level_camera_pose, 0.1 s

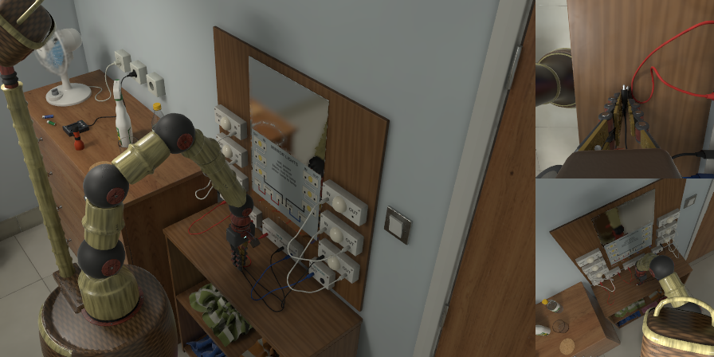R -103 1471 1449, -5 100 5, 75 0 66, 10. Base. Camera 1513, 0 60 80, 100 0 0
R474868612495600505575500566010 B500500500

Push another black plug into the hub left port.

R474863612497600505584500555000
